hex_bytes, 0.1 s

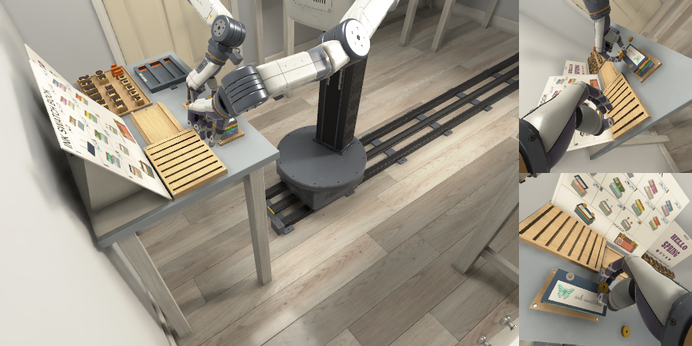R -197 595 852, 1 100 -1, -92 0 -39, 17, tips 14 31 124, 24 61 125, 6 64 125, -10 43 56, -22 41 51. L -154 529 629, -31 95 -8, 53 10 -84, 13, tips 15 -33 125, 24 -60 125, 7 -61 126, -10 -40 66, -21 -39 60. Base. Camera 1467, -5 72 69, 100 6 0

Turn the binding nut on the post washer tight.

800800800800809A8EF998137FF80D800800800800800800800800800800800800800800800800800800DBA800800800800800800800800800800800800800800800800800800
